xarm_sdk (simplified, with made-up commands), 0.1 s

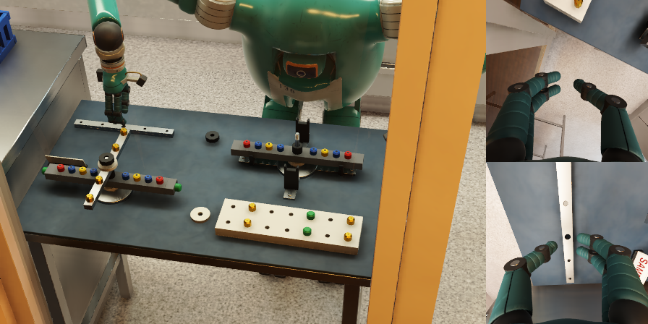R 323 -450 55, 0 0 -100, 100 -1 0, 29, tips 0 -24 146, 12 23 146, -12 22 147. L 555 296 151, 4 0 -100, -94 -34 -3, 19, tips 0 19 145, 12 -17 147, -12 -17 146. Base. Camera 1830 212 1303, -73 -17 -66, -19 98 -4
right.set_servo_cartesian([323.1, -449.8, 55.0, 179.9, 0.1, 89.2])
right.set_gripper_position(197)
right.move_thumb(0.0, -23.7, 145.7)
right.move_index(11.5, 22.9, 146.4)
right.move_middle(-11.5, 22.3, 146.7)
left.set_servo_cartesian([555.2, 296.1, 151.2, -178.1, -1.0, -69.9])
left.set_gripper_position(127)
left.move_thumb(0.0, 18.6, 145.1)
left.move_index(11.5, -17.5, 146.5)
left.move_middle(-11.5, -17.4, 146.4)
base.move(0.0, 0.0, 0.0)

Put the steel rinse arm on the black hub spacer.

right.set_servo_cartesian([323.5, -449.8, 41.5, 179.9, 0.2, 89.2])
right.set_gripper_position(201)
right.move_thumb(0.0, -23.8, 145.7)
right.move_middle(-11.5, 22.4, 146.6)
left.set_gripper_position(128)
left.move_thumb(0.0, 18.4, 145.0)
left.move_index(11.5, -17.3, 146.6)
left.move_middle(-11.5, -17.2, 146.4)
